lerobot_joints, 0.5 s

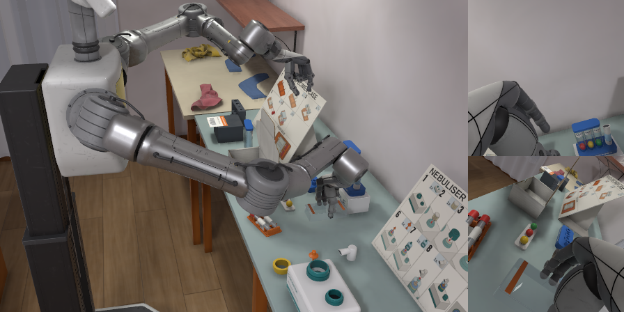R joints 63 33 -63 70 99 -60 -54, 711 -82 89, 1 -1 -100, -1 100 -1, 50, tips 13 18 134, 25 85 135, 6 85 135, -11 47 60. L joints 81 64 -74 123 46 -73 105, 687 154 390, 22 -24 -95, -95 -26 -16, 15, tips 15 -29 134, 16 -73 135, 7 -47 80, -11 -43 71. Torso joints 797. Base. Camera 207 -1272 965, 16 86 -48, 98 -18 0
{"right_j1.pos": 63.1, "right_j2.pos": 33.4, "right_j3.pos": -63.2, "right_j4.pos": 69.6, "right_j5.pos": 99.5, "right_j6.pos": -59.9, "right_j7.pos": -54.0, "right_grip.pos": 49, "right_thumb_x.pos": 13.3, "right_thumb_y.pos": 18.1, "right_thumb_z.pos": 133.9, "right_index_x.pos": 25.5, "right_index_y.pos": 84.7, "right_index_z.pos": 135.0, "right_middle_x.pos": 6.3, "right_middle_y.pos": 84.7, "right_middle_z.pos": 135.2, "right_ring_x.pos": -10.8, "right_ring_y.pos": 47.0, "right_ring_z.pos": 60.2, "left_j1.pos": 80.9, "left_j2.pos": 64.3, "left_j3.pos": -74.1, "left_j4.pos": 123.0, "left_j5.pos": 45.5, "left_j6.pos": -73.3, "left_j7.pos": 104.9, "left_grip.pos": 14, "left_thumb_x.pos": 14.9, "left_thumb_y.pos": -28.7, "left_thumb_z.pos": 134.4, "left_index_x.pos": 16.2, "left_index_y.pos": -72.7, "left_index_z.pos": 135.5, "left_middle_x.pos": 6.7, "left_middle_y.pos": -46.5, "left_middle_z.pos": 80.0, "left_ring_x.pos": -10.7, "left_ring_y.pos": -43.4, "left_ring_z.pos": 71.1, "t1.pos": 796.6, "forward.pos": 0.0, "left.pos": 0.0, "turn_left.pos": 0.0}

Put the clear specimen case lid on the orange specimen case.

{"right_j1.pos": 58.9, "right_j2.pos": 43.5, "right_j3.pos": -69.5, "right_j4.pos": 95.5, "right_j5.pos": 77.3, "right_j6.pos": -45.4, "right_j7.pos": -11.3, "right_grip.pos": 35, "right_thumb_x.pos": 16.3, "right_thumb_y.pos": 57.1, "right_thumb_z.pos": 121.9, "right_index_x.pos": 23.6, "right_index_y.pos": 63.9, "right_index_z.pos": 131.0, "right_middle_x.pos": 5.7, "right_middle_y.pos": 63.0, "right_middle_z.pos": 128.3, "right_ring_x.pos": -10.8, "right_ring_y.pos": 47.1, "right_ring_z.pos": 60.2, "left_j1.pos": 81.0, "left_j2.pos": 64.3, "left_j3.pos": -74.1, "left_j4.pos": 123.0, "left_j5.pos": 45.6, "left_j6.pos": -73.3, "left_j7.pos": 104.9, "left_grip.pos": 14, "left_thumb_x.pos": 14.6, "left_thumb_y.pos": -29.2, "left_thumb_z.pos": 134.4, "left_index_x.pos": 16.0, "left_index_y.pos": -72.2, "left_index_z.pos": 135.4, "left_middle_x.pos": 6.6, "left_middle_y.pos": -46.7, "left_middle_z.pos": 80.3, "left_ring_x.pos": -10.7, "left_ring_y.pos": -43.0, "left_ring_z.pos": 71.1, "t1.pos": 796.2, "forward.pos": 0.1, "left.pos": 0.0, "turn_left.pos": 0.0}
